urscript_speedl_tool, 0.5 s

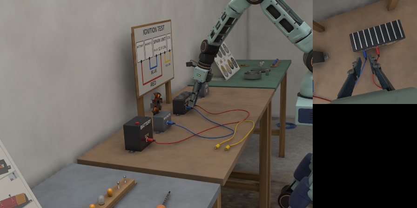R 146 491 1772, -31 94 13, 41 1 91, 27. Base. Camera 1414, -2 27 96, 100 7 0

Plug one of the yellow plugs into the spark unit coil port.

speedl(in_tool([-0.129, -0.165, -0.110, 0.22, -0.01, -0.62]), a=5)
rq_move(204)
set_base([0.000, 0.000, 0.000])
